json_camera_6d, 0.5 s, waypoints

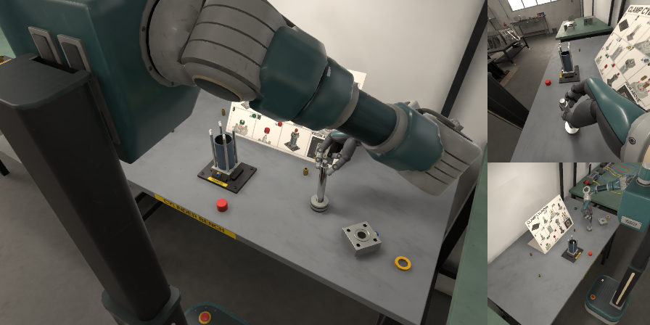R 211 13 891, -50 86 14, -66 -48 58, 12, tips 14 34 124, 24 62 125, 6 60 125, -10 40 59, -21 40 54. Base. Camera 771, -6 -74 -67
{"arm": {"position": [0.211, 0.013, 0.891], "rotation": [-0.563, -0.193, -0.804, -0.660, -0.480, 0.577], "gripper": 0.012, "thumb": [0.014, 0.034, 0.124], "index": [0.024, 0.062, 0.125], "middle": [0.006, 0.060, 0.125], "ring": [-0.010, 0.040, 0.059], "little": [-0.021, 0.040, 0.054]}, "base": [0.000, 0.000, 0.000]}

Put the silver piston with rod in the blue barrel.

{"arm": {"position": [0.210, 0.006, 0.885], "rotation": [-0.562, -0.194, -0.804, -0.661, -0.480, 0.577], "gripper": 0.000, "thumb": [0.018, 0.060, 0.114], "index": [0.022, 0.049, 0.120], "middle": [0.006, 0.048, 0.119], "ring": [-0.010, 0.042, 0.057], "little": [-0.021, 0.041, 0.052]}, "base": [0.000, 0.000, 0.000]}
